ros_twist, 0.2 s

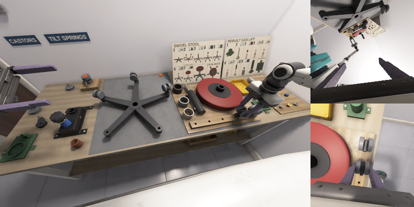R 376 -574 82, 0 -1 -100, -100 2 0, 46. L 495 284 331, 0 -100 0, 95 0 31, 128. Base. Head -12 50. Camera 146 -17 559, 63 -13 -77, -21 -98 0

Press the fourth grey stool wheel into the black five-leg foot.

right_twist: {linear: {x: 0.002, y: 0.052, z: 0.190}, angular: {x: 0.00, y: 0.01, z: 0.04}}
right_gripper: {position: 0.036}
left_twist: {linear: {x: 0.000, y: 0.000, z: 0.000}, angular: {x: 0.00, y: 0.00, z: 0.00}}
left_gripper: {position: 0.128}
cmd_vel: {linear: {x: 0.000, y: 0.000}, angular: {z: 0.00}}
head: {pan: 0.00, tilt: 0.00}
